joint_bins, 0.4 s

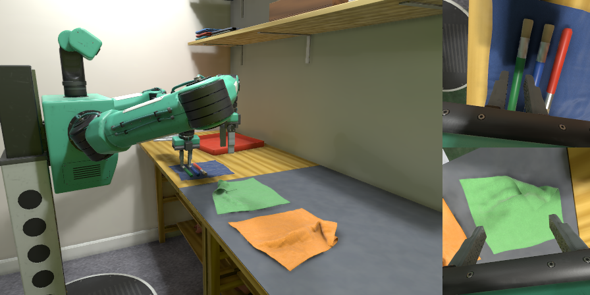R joints 123 60 -108 117 -70 93 -109, 486 -283 185, 0 0 -100, 26 96 -1, 92. L joints 98 18 -98 112 94 -92 -4, 463 32 46, 2 16 -99, 99 -13 0, 23. Torso joints 493. Base. Camera -46 -1173 443, 48 84 -25, 87 -50 0

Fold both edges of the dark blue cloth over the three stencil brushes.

124 111 121 141 126 108 209 183 127 137 130 136 127 132 127 60 128 128 128 128
